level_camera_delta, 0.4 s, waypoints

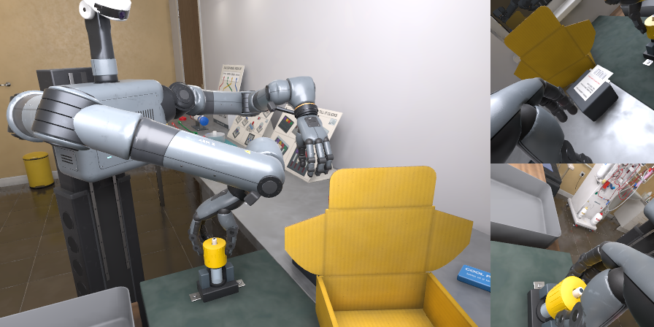R -78 388 640, 0 100 -1, -97 0 23, 39, tips 16 19 123, 26 75 125, 6 75 124, -15 69 121. L 160 296 884, -1 100 0, -23 0 97, 60, tips 16 -8 124, 27 -85 125, 6 -85 124, -16 -85 121. Base. Camera 496, -1 30 95, 100 4 0

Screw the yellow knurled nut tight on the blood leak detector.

R498500499500570500485t504528492i499483496m500490497r500500500 L499499501500500500499t500500500i500500500m500500500r500501500
